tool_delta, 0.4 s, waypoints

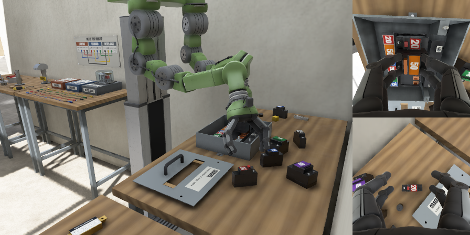R 208 348 712, 8 82 -56, -99 0 -13, 85, tips 19 -50 146, 18 51 146, -18 50 147, -18 -50 147. L 274 385 1099, 0 100 0, 82 0 -57, 34, tips 18 25 146, 18 -24 146, -18 -25 146, -18 25 146. Base. Camera 485, -1 32 95, 100 4 0

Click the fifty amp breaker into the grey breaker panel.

R500500500500500500501t500500501i500500501m500500500r500500500 L506499503500501500484t500467483i500545474m500546474r500454473 B500500500
